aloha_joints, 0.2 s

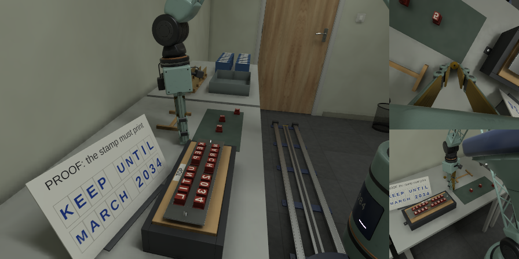R joints 8 38 111 -1 37 152, 700 -101 28, -12 1 -99, -35 94 5, 25. Torso joints 37. Base. Camera 512 624 413, 18 -88 -43, -98 -21 3
[0.144, 0.671, 1.937, -0.019, 0.653, 2.653, 0.14, 0.037, 0.000, 0.000, 0.000]

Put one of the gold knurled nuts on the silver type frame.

[0.141, 0.640, 1.930, -0.024, 0.690, 2.626, 0.11, 0.038, 0.000, 0.000, 0.000]
